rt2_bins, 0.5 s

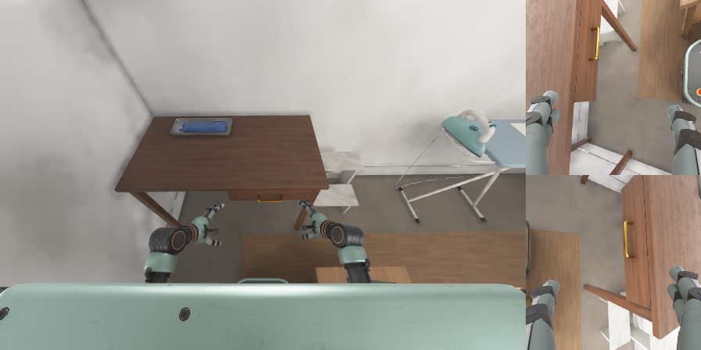R 394 -166 888, 52 35 -78, 83 2 56, 126, tips 0 -75 146, 12 74 146, -12 74 147. L 361 176 920, 47 -34 -81, -87 -2 -50, 126, tips 0 75 146, 12 -74 147, -12 -74 146. Base. Head 0 55. Camera 123 0 1600, 57 0 -82, 0 -100 0

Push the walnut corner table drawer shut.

0 125 127 130 128 129 128 0 128 128 128 128 128 128 128 128 128 128 128 128 128 128 128 0 128 128 128 128 128 128 128 128 128 128 128 128 128 128
